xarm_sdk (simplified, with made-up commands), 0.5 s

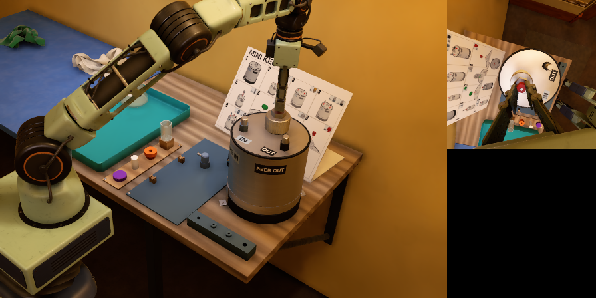R 615 -201 1106, 0 0 -100, -87 -50 0, 20. Base. Camera -428 -764 1813, 65 46 -60, 60 -79 5
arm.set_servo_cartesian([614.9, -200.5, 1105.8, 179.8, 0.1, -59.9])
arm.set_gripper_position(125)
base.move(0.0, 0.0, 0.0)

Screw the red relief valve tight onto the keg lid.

arm.set_servo_cartesian([613.7, -199.8, 1104.6, 179.9, 0.1, -116.9])
arm.set_gripper_position(50)
base.move(0.0, -0.1, 0.0)
